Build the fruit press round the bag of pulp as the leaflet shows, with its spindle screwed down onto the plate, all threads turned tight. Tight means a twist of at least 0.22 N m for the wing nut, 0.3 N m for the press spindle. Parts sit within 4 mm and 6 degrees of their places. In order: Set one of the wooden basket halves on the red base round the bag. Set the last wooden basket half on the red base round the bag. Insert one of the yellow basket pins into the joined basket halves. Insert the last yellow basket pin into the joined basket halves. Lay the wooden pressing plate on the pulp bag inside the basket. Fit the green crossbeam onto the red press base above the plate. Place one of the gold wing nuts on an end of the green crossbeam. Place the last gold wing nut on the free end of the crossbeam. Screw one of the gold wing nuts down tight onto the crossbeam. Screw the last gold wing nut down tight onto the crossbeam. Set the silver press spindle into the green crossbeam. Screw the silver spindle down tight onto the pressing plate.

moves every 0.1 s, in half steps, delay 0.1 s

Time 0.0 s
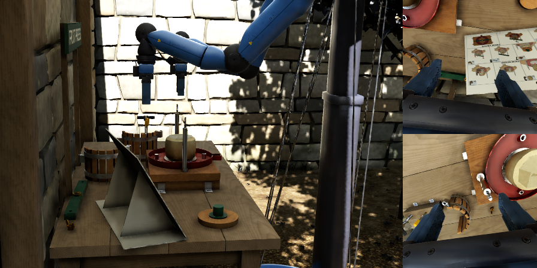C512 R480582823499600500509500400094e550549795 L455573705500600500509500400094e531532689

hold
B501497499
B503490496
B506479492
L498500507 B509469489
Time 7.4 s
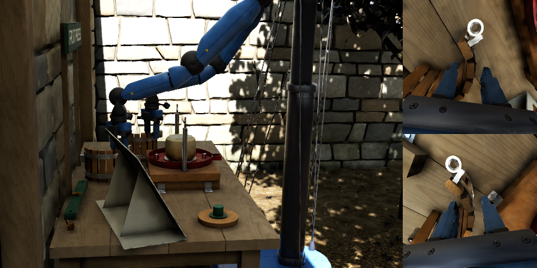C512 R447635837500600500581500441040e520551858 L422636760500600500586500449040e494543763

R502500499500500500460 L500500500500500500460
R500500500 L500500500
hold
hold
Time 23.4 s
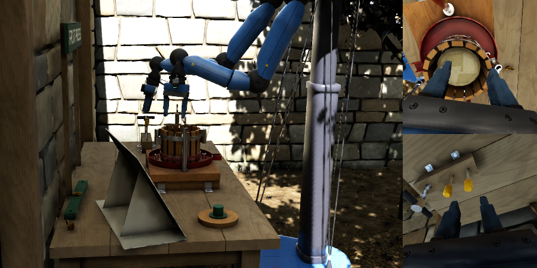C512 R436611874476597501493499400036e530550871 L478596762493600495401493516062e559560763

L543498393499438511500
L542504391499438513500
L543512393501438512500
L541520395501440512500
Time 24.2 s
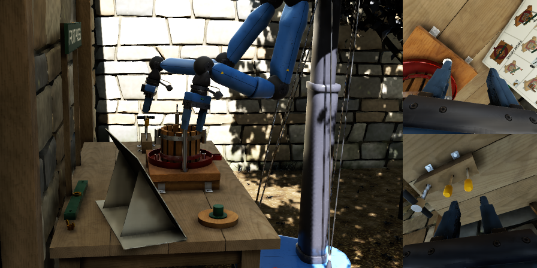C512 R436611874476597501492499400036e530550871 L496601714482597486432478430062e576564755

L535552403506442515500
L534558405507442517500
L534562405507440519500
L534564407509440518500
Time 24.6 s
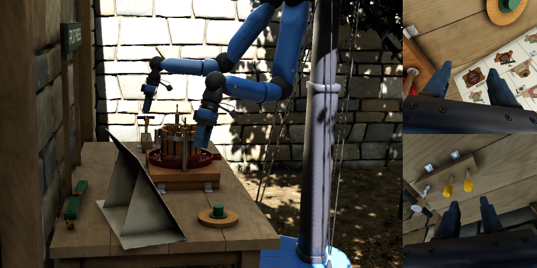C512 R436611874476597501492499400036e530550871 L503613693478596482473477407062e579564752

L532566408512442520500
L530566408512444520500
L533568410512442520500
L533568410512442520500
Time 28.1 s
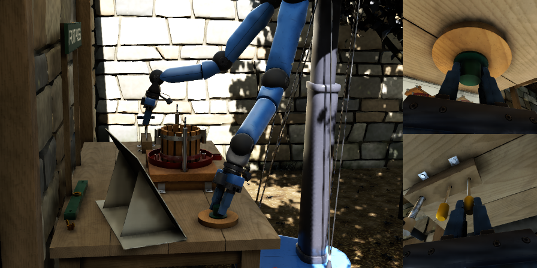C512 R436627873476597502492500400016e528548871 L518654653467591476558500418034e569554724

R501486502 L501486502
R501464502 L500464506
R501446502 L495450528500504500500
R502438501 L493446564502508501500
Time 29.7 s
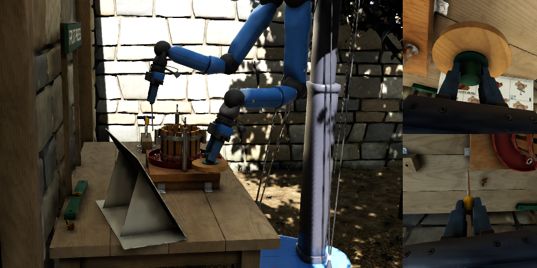C512 R448590817479597492534500406016e533550852 L511624706463592486534499406034e594565765

R525460389501476502500
R525460389500478500500 L501496502
R525462389498478501500
R525466389496478501500
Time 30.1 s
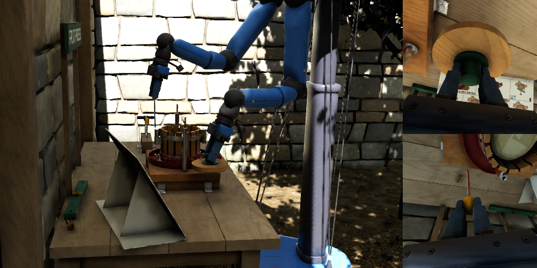C512 R453581791479597489551501414016e531545840 L511624706463592486535500406034e594565765

R522472400496482501500
R516478423496486501500
R510486454496490501500
R505494482
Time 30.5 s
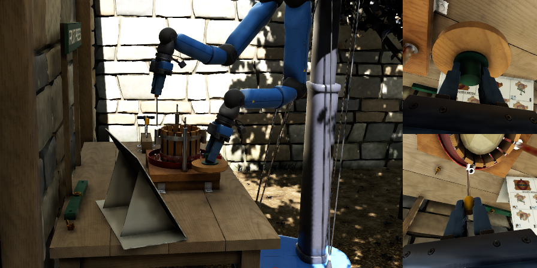C512 R457575771480597484561500421016e530539830 L511624706463592486535500406034e594565765

hold
hold
hold
hold
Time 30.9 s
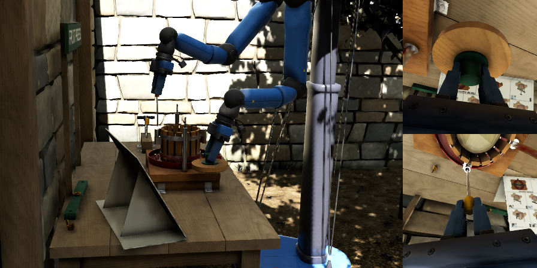C512 R458575770480597483562499422016e530538829 L511624706463592486534500406034e594565765

R501504498502500501500
R501510498503500503500
R501514498501500504500
R502520499
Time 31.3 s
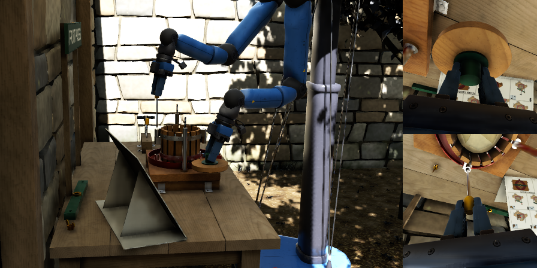C512 R458577770479597485562501422016e530538828 L511624706463592486535500406034e594565765

R501528502
R501536502
R500540500
R500544500
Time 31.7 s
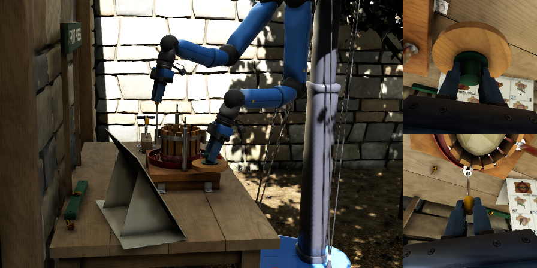C512 R458584770479596485562501422016e531539829 L511624706463592486535500406034e594565765

R501550502
R501556502
R501558502
R501554504
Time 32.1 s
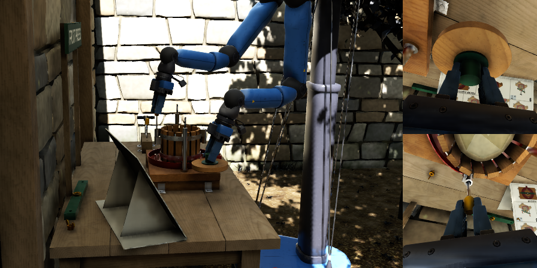C512 R457596770479596485562501422016e532540829 L511624706463592486535500406034e594565765

R501544502
R501534502
R501528502
R502524501
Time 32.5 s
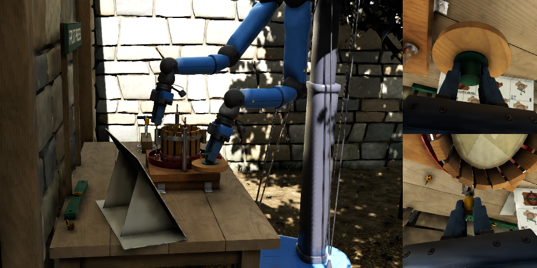C512 R457606770478596484562501422016e532540829 L511624706463592486535500406034e594565765

R502514501
hold
hold
R500502500500500500520
hold
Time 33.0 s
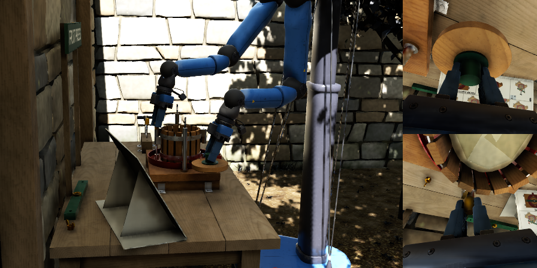C512 R457608770478596484562501422016e532540829 L511624706463592486535500406034e594565765

hold
hold
hold
R500498500
hold
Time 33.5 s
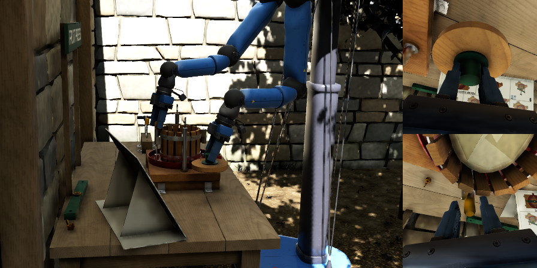C512 R458609770479596484562501422036e531540829 L511624706463592486534500406034e594565765

hold
R501484502
R500458500
R499446511500502500500
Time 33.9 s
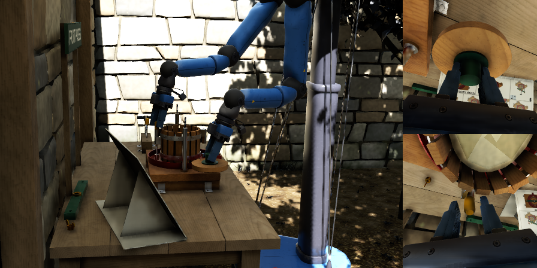C512 R457607770478596484562501422036e532540829 L511624706463592486535500406034e594565765

R497452532500506500500
R489470563501512498500
R483486594501518498500
R479500612501520498500
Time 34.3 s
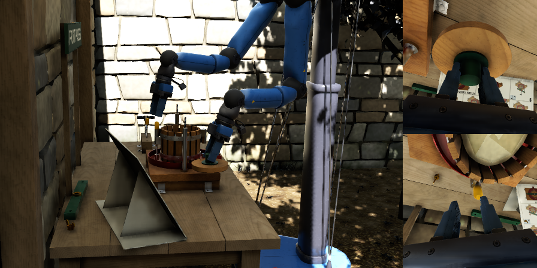C512 R456597777478597486558501419036e533543834 L511624706463592486534500406034e594565765

R477510619501520498500
R477514619501522498500
R479516618502522499500
R479516616502522499500
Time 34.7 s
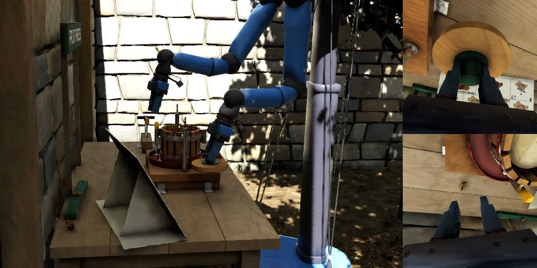C512 R451599803478597490544501410036e535549846 L511624706463592486534500406034e594565765

R479516616502522499500
R479518616502522499500
R479518616500522500500
R479518618500522500500
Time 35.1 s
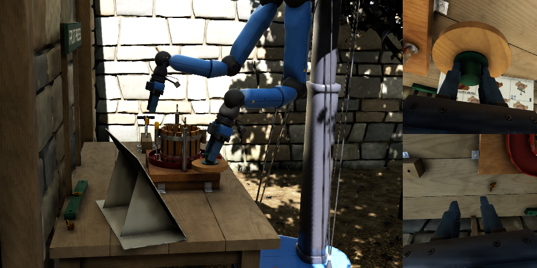C512 R446603829477597494529501404036e536553856 L511624706463592486534500406034e594565765

R479516618500522500500
R479516616500522500500
R479516616500522500500
R480516614498520501500
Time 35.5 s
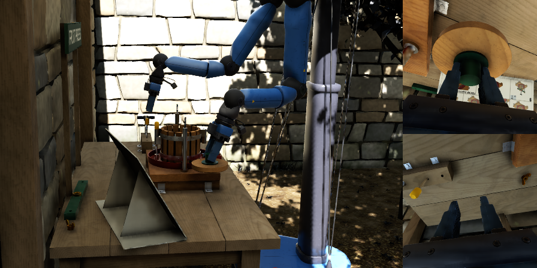C512 R442607855477597498512500401036e535553865 L511624706463592486534500406034e594565765

R480516614498520501500
R482514600500518500500
R486510577501514502500
R490504546501510502500
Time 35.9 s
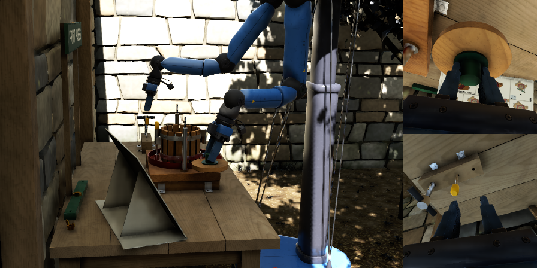C512 R437611880477597500497499400036e531550873 L511624706463592486534500406034e594565765

R497500518
hold
R502500499
hold
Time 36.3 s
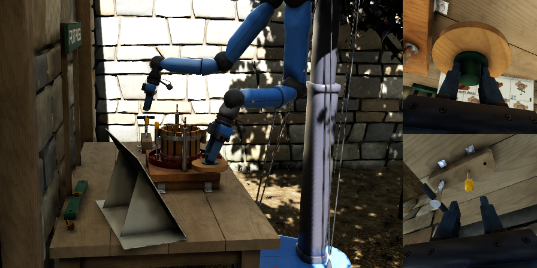C512 R436611886476597501492499400036e529549876 L511624706463592486535500406034e594565765

R502510499
R501530498
R501544498502500499500
R501548498
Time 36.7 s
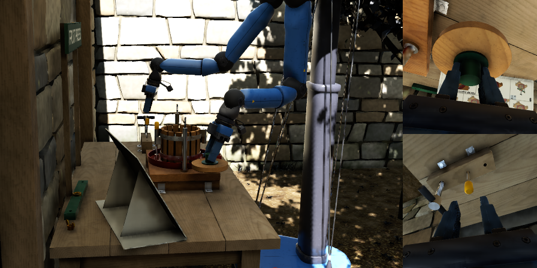C512 R436615885476597501492499400036e529549876 L511624706463592486534500406034e594565765

R502546499
R500542500
R500528500
hold
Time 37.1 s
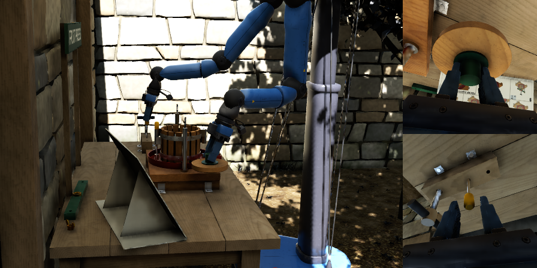C512 R436625885476597502492500400036e527548875 L511624706463592486534500406034e594565765

R502500501
hold
hold
R500500500500502500464
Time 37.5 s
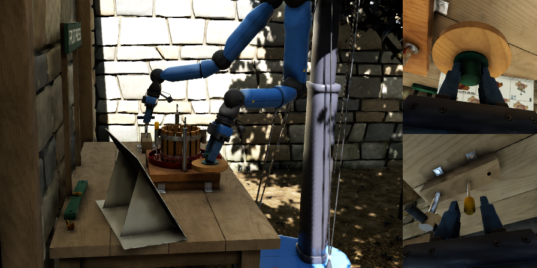C512 R436626885476597502492500400036e527547875 L511624706463592486534500406034e594565765

hold
hold
hold
hold
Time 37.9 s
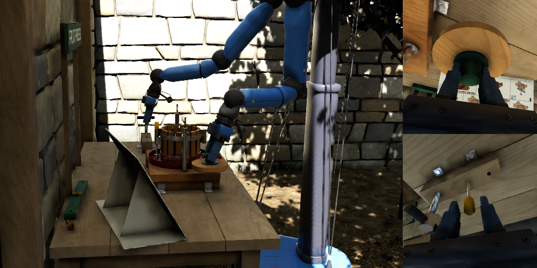C512 R436627885476597502491500400036e527547875 L511624706463592486535500406034e594565765

hold
hold
hold
R500486500
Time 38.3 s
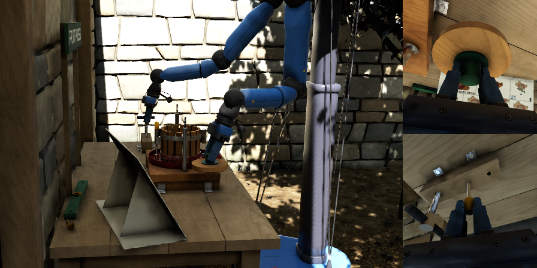C512 R436627885476597502492500400016e527547875 L511624706463592486534500406034e594565765

R500464500
R502448501
R502440501
R511440489500496500500
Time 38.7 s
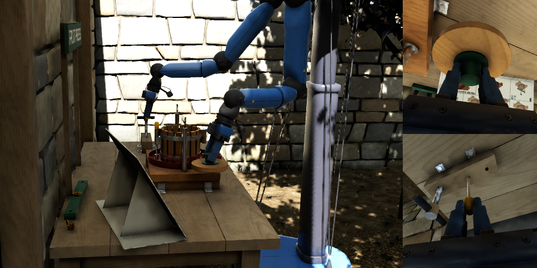C512 R436618885476597502492500400016e529549875 L511624706463592486535500406034e594565765

R532452464499490498500
R552464440499486496500
R567470421498482494500
R575472411498478494500
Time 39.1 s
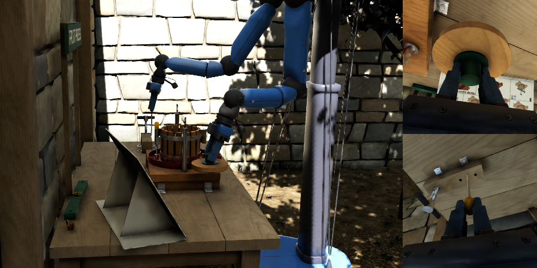C512 R444608876478597500500500400016e536554872 L511624706463592486535500406034e594565765

R577472410499476496500
R577472410499476496500
R575472411498476494500
R573470411499474496500
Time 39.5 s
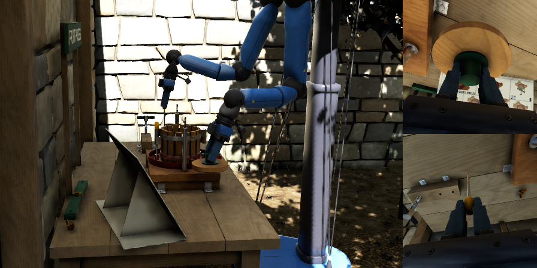C512 R461601855481598496518499402016e549560867 L511624706463592486535500406034e594565765

R574470409501474496500
R574470409501474496500
R572468407499474498500
R569468406499476498500
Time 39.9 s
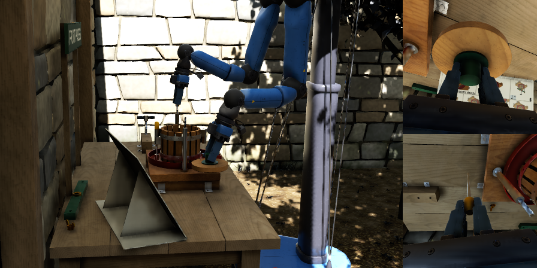C512 R477595835484598493536499407016e558562863 L511624706463592486535500406034e594565765

R569468406499476498500
R565468405499474498500
R562468402499474498500
R557466399498476501500
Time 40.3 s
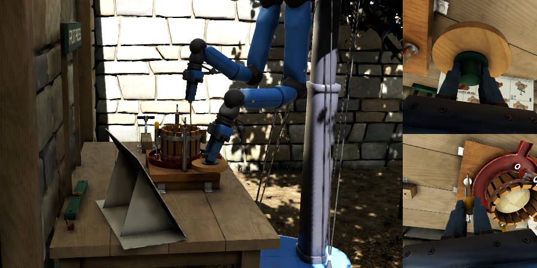C512 R492587814486599491554500416016e562563859 L511624706463592486535500406034e594565765

R552464396498476501500
R547464393496476501500
R541464393497476503500
R529468405497478503500
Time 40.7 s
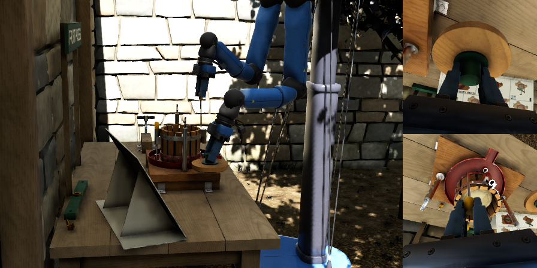C512 R503580791487598487568499427016e560561850 L511624706463592486535500406034e594565765

R519474426496484501500
R510484456496492501500
R505492482
R501498498498498501500
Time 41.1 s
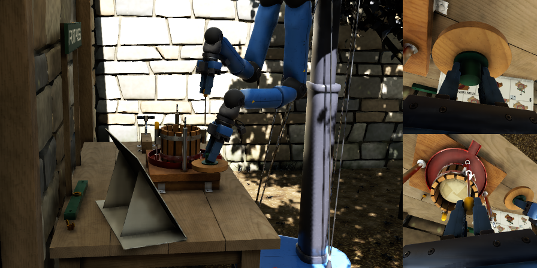C512 R507575777487598484575499434016e558558841 L511624706463592486534500406034e594565765

hold
hold
hold
R499506496502500501500
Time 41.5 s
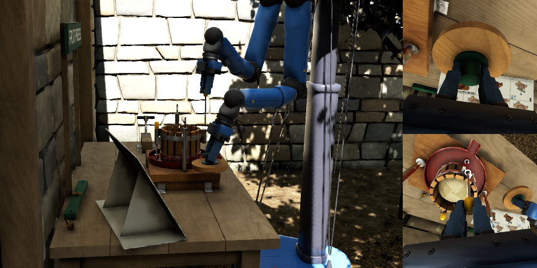C512 R507575778487598483575499434016e558558841 L511624706463592486535500406034e594565765

R498512494503500503500
R499516496
R500522500
R501528502
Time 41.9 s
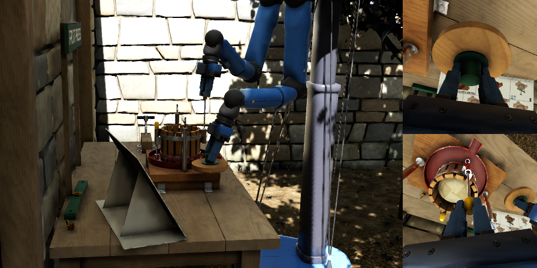C512 R506578776486598485575501434016e558558841 L511624706463592486535500406034e594565765

R501534502
R502540501
R502546501
R501552502
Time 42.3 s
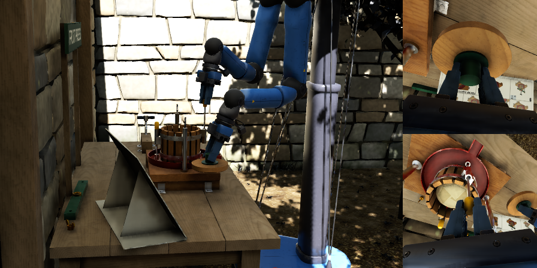C512 R506587777486598485575501434016e560559843 L511624706463592486535500406034e594565765

R501556502
R501558502
R501554502
R502544501
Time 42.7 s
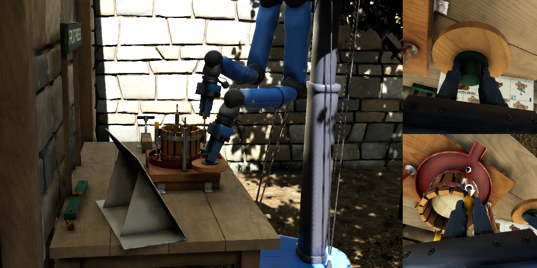C512 R506599777486598485575501434016e563561846 L511624706463592486535500406034e594565765

R502534501
R501528502
R501524502
R501514502
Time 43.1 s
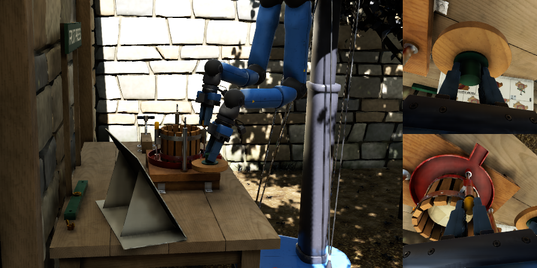C512 R506607777486598484575501434016e564561848 L511624706463592486535500406034e594565765

hold
hold
R500498500500500500500
hold
hold
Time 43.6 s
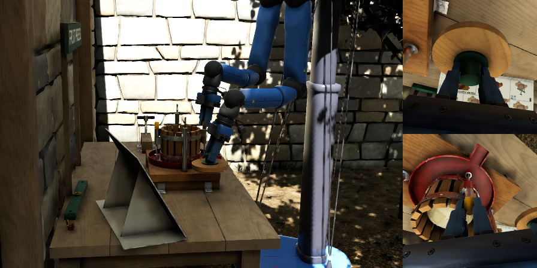C512 R506608777485598484575501434016e564561848 L511624706463592486535500406034e594565765

hold
R501500502500500500540
R501500502500500500540
R502500501500500500540
R502500499500500500540
R500500500500500500540
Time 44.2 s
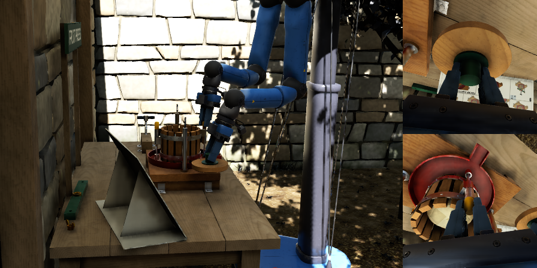C512 R506608777485598484575501434016e564561848 L511624706463592486535500406034e594565765

R500498500500500500540
hold
hold
hold
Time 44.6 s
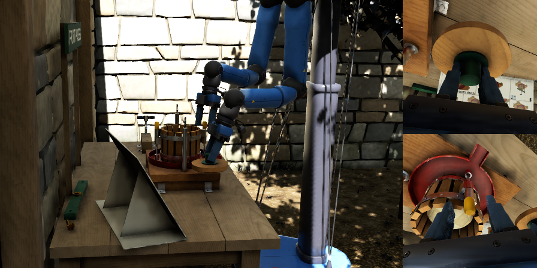C512 R506608777486598484575501434057e564561848 L511624706463592486534500406034e594565765

hold
R501488502 L500490508500502500500
R501464502 L502476531501506498500
R503448510500502500500 L505458555503512497500
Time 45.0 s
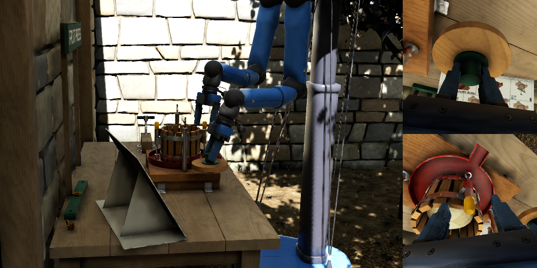C512 R506607777486598484575501434070e564561848 L511624707463592486534500406034e594565765

R505452532501508496500 L508442579505518495500
R505470563502514491500 L507434593505520495500
R504492596503522489500 L506432602505520495500
R504508617505526488500 L499430602507522496500
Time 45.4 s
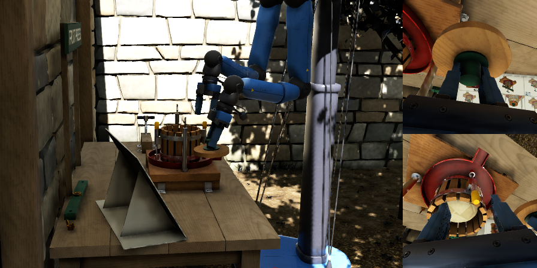C512 R507598784488598486571499430070e565562851 L512612722466594493523501403034e600565768

R502514624506530490500 L491432600507524496500
R500516625506532490500 L476436598508526498500
R500516625506532490500 L453442592506530500500
R498516625506532492500 L433454585503532503500
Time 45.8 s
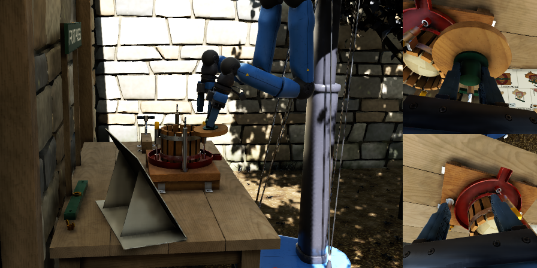C512 R507600811493599491554496416070e572565863 L510598745469595503505505400034e601565765

R498518625507530494500 L415470576500532506500
R498520625507530494500 L408488572496532507500
R498520625507532494500 L412512570494532510500
R499516615507530494500 L428528568495530512500
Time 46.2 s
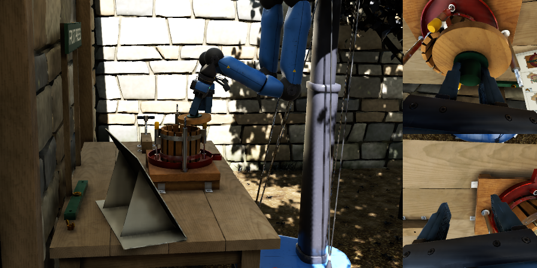C512 R507604839498600495532496405070e581566869 L493592762467594511481504402034e586565762

R500512589505522496500 L457532556496524509500
R500508560504514499500 L482526538497516505500
R499504527504508499500 L495512518
R500500506
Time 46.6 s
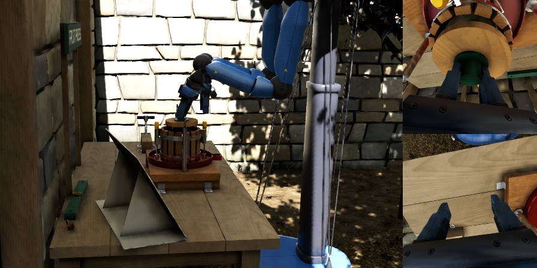C512 R507607859500600498515498401070e584565870 L482599774464592514464500407034e581565763

hold
hold
L498514501501500504500
L498530501502500506500
